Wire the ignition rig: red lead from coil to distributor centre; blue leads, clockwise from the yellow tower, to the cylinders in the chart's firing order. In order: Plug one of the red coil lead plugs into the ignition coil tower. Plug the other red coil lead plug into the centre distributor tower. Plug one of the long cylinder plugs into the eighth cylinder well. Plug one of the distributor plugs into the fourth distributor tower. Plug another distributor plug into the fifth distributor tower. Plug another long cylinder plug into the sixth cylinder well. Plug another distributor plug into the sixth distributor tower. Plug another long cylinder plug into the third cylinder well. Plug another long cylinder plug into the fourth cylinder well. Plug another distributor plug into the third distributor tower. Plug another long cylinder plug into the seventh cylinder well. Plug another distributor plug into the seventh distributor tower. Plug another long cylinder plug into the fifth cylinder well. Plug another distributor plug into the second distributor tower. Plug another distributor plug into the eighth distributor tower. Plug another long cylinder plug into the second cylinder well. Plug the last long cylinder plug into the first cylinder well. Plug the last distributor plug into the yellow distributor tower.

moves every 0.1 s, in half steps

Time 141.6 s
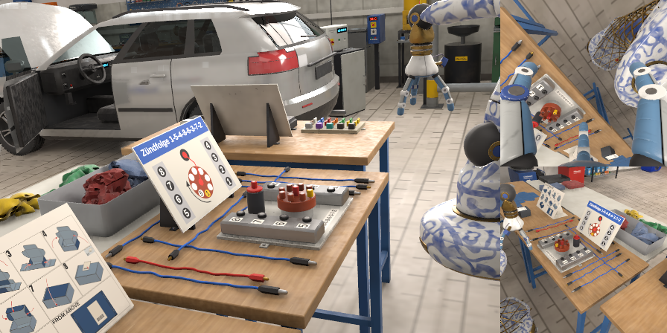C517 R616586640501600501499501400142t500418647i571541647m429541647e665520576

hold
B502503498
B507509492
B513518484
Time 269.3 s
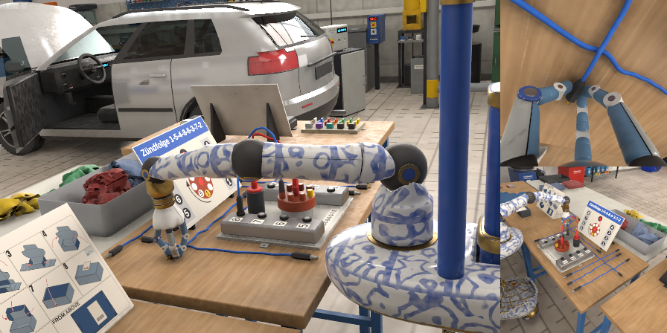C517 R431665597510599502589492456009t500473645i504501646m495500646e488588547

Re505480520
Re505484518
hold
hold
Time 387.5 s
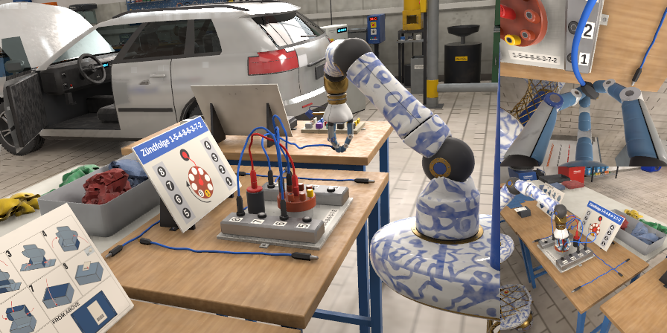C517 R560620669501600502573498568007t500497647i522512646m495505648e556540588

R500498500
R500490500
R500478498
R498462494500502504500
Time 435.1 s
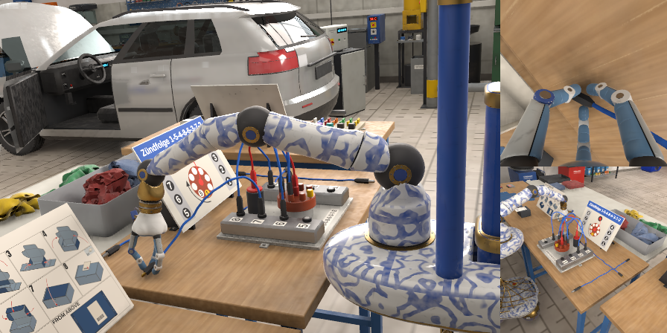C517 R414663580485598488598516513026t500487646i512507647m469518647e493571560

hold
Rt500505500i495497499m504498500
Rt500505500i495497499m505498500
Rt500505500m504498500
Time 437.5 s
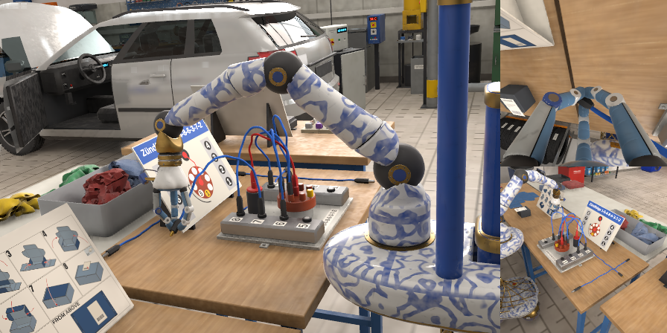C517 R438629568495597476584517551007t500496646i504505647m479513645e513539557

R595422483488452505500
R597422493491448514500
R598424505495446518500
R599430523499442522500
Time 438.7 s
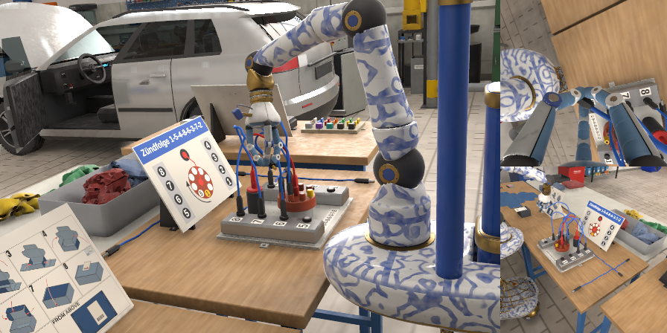C517 R500599585498593463467535588007t500496646i504505647m479513645e557516555

R586492541483448519500
R582490541483448523500
R576490542484450527500
R569490548488454533500
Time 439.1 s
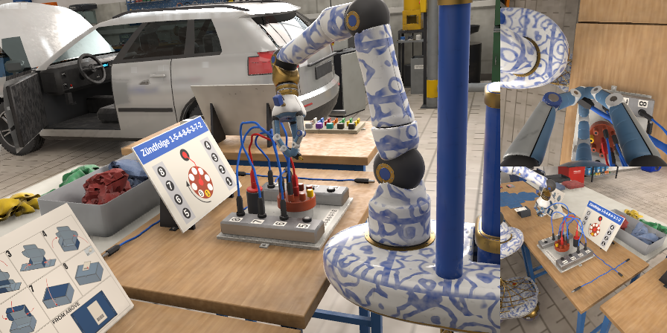C517 R518597593498587451431534564007t500496646i504505647m479513645e559516558

R563488558494454538500
R556490571502456538500
R551494587510458541500
R544500603518460539500
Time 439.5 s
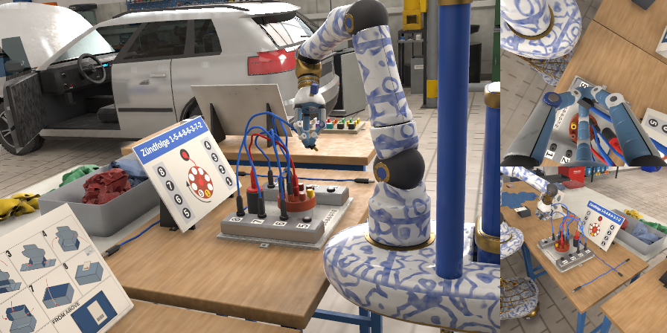C517 R530595608489586449407510536007t500496646i504505647m479513645e560518565

R538506612524464539500
R524522615522468541500
R512538615520470545500
R494562604511478549500
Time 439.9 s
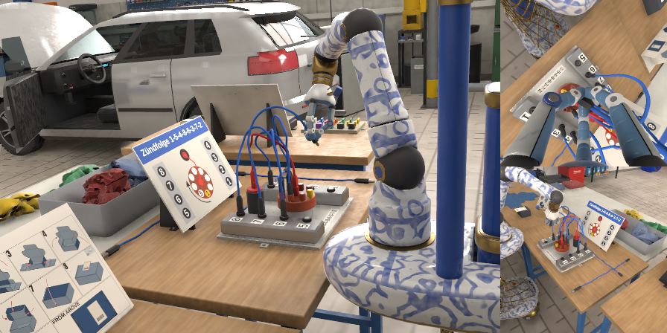C517 R536599632474586457404476511007t500496646i504505647m479513645e560524581

R477580587505486550500
R468594572503494550500
R467598558502498544500
R478590541502502532500
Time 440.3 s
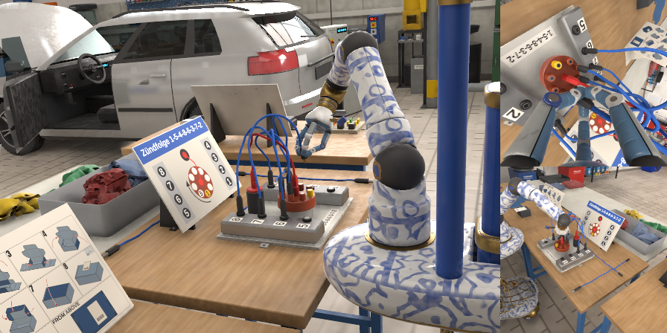C517 R530618648449573455417444503007t500496646i504505647m479513645e563540602

R487576525503504522500
R491554512501504512500
R496536506502502504500
R498518502
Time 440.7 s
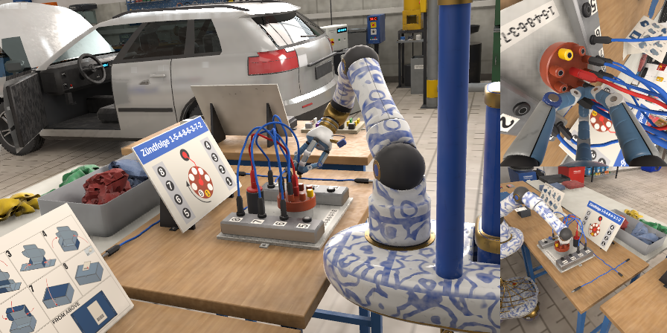C517 R528629652441567456424435503007t500496646i504505647m479513645e565548609

hold
hold
Rm526484484
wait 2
R500502500500500502500
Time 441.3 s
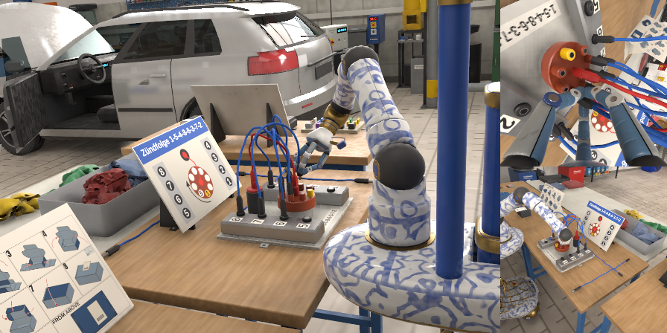C517 R528631652441568457424435503007t500496646i504505647m479513645e565548609

R500506500502500504500
R500510500502500504500
R500512498
R500512498
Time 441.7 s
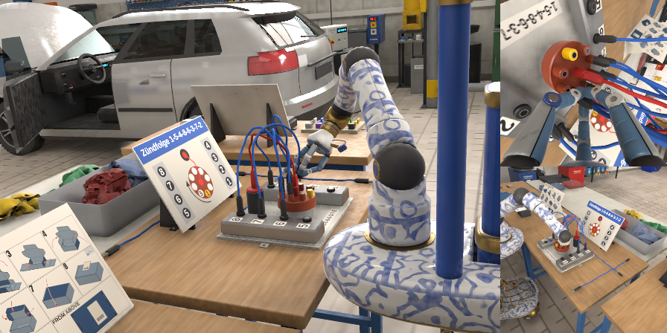C517 R527633652439567457425433502007t500496646i504505647m479513645e565548610

R502510500
R502510500
R500510500
R498510500
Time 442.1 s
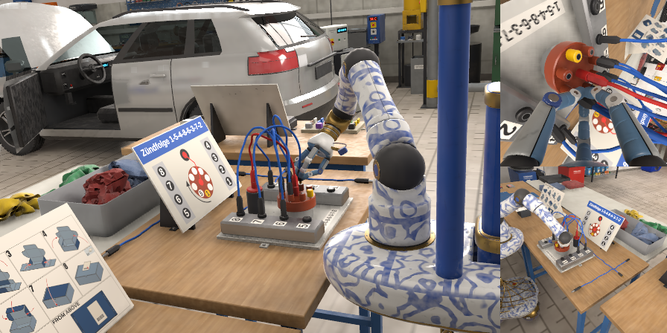C517 R528635652439567457426433502007t500496646i504505647m479513645e566549611

Rt500522485
R500504500
hold
hold
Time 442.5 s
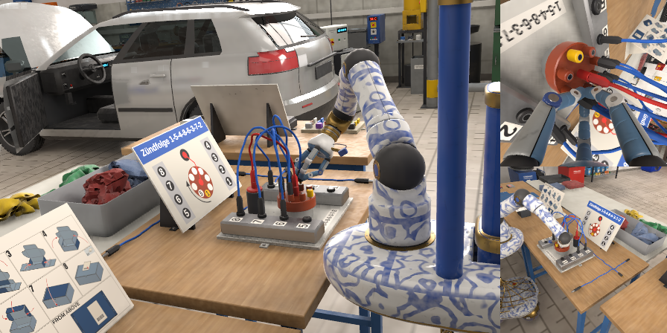C517 R528635652439567457426433502007t500496646i504505647m480514645e566550611

hold
R498504500t500524483i470480472m528481482
R498508502496502498500i470480471m528481481
R498510502
R498512500
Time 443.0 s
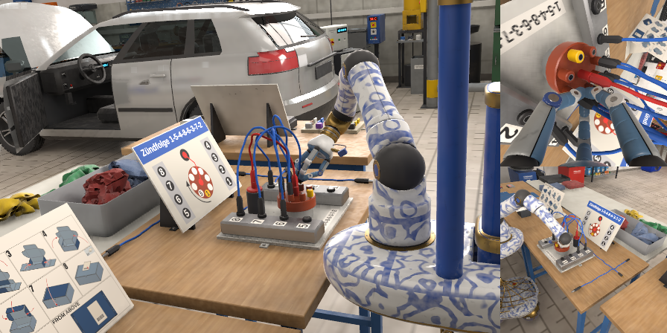C517 R528636652439566457425434504007t500496646i504505647m480513645e565551611

R498514500i470479471
R498516502
R498516502
R498518500m527479482
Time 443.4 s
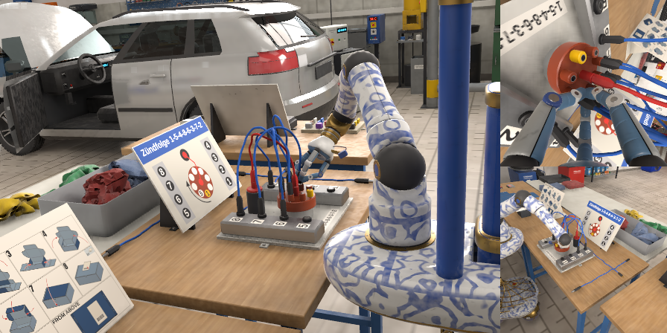C517 R528637652439566457425434504007t500497645i504506647m481515645e566551612

R498520500m527478481
R498518502498500498500
R498520502m528479481
hold
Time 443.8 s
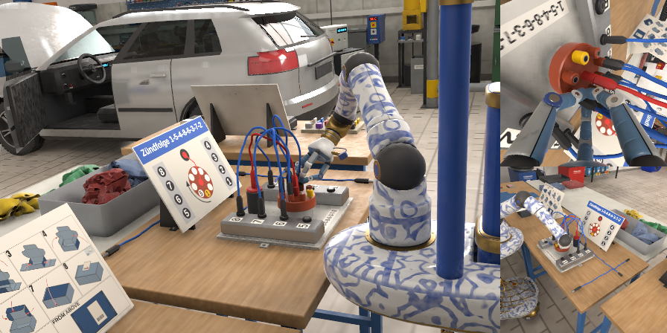C517 R528639652439566456425434504007t500499644i504508647m481517645e566552613

hold
R496512500t500519487i472479474m526481484
R496506502t500509495i486489491m512490495
R496502502t500499500i500500501m501500500
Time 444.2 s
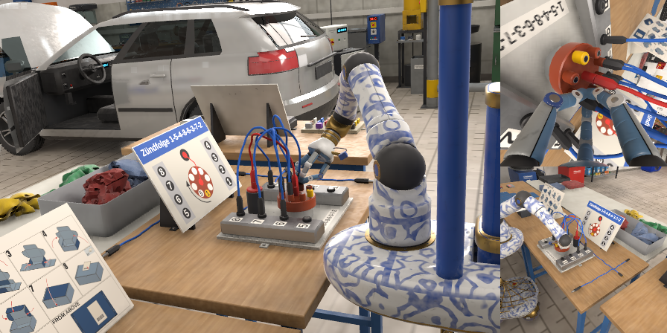C517 R528639652439566456425434504008t500499644i504508647m481518645e566552612

R496498502i501500500m499500500
R502492506t500499499i501501499m499501500
R511482511t500499499i501501499m499501500
R529466516502502496500t500498499i502502499m498502500
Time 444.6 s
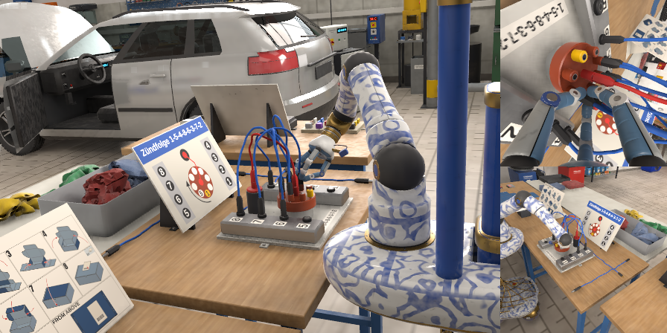C517 R529637653440566456425434504014t500496645i508510648m479519646e566552612

R545446516504506492500t500483501i512505498m490503501
R562428509507512486500t500478502i518506498m484504501
R568412498509514480500t500479502m486502501
R561400483512516473500i510502500m492500500
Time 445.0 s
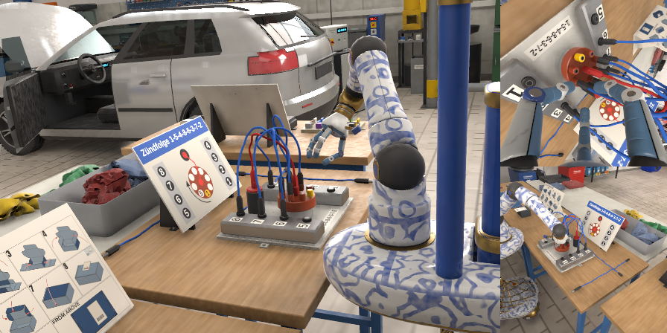C517 R543620655445576466418444508047t500474646i523515646m465522647e569541604

R539394474512514467500m499498500
R494392468510510464500m502498500
R454396465510504462500t500499500m503498500
R424404466512500465500m504498500
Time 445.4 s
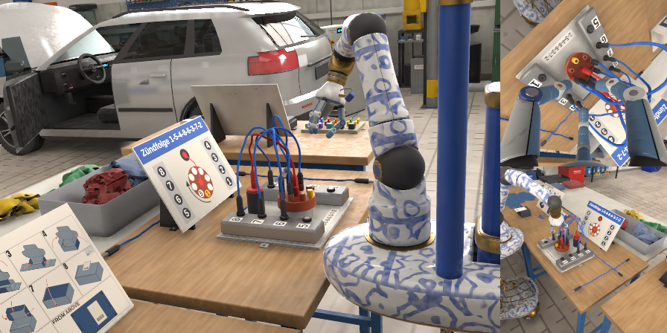C517 R542600649462590476407464510049t500471647i525515646m465520647e564526585

R408410465514500469500m504497500
R400418462517500475500m504497500
R396424460519502479500m504497500
R390436460521510483500m504498500
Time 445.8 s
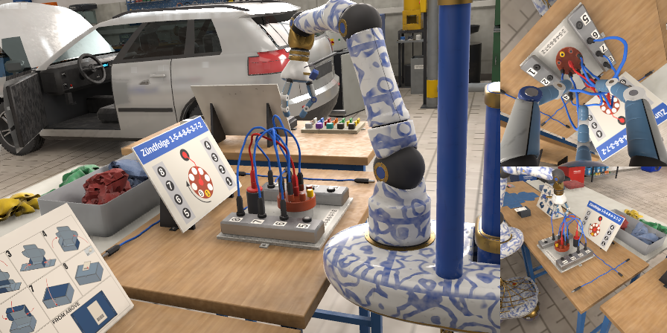C517 R519580641483598491402484509046t500471646i525515646m470517647e558520571

R382452460525516489500m505498500
R376474463524524497500m504498500
R374494465522530503500
R377522471517532511500
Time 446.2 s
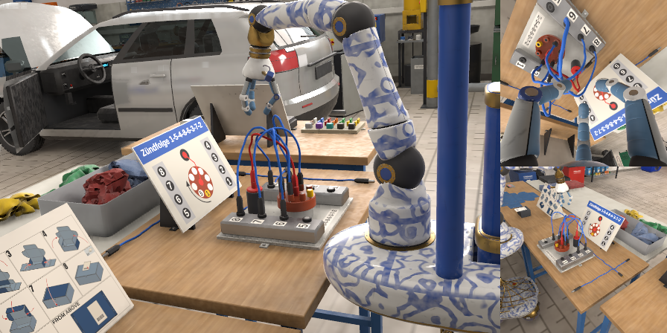C517 R496575635486599510404484522043t500471646i525515646m474515647e552519563

R381544473513534517500
R387562476509536521500
R393574476505536522500
R399580472501536522500
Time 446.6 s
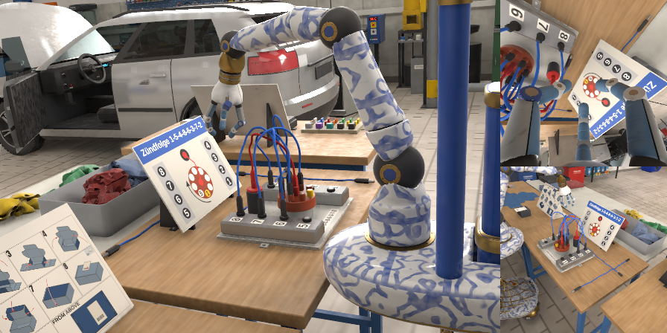C517 R467589629476594522418468547043t500471647i525515646m475515647e545521562

R402580467497536524500
R400576462493536524500
R398574460491536522500
R396570462487538517500
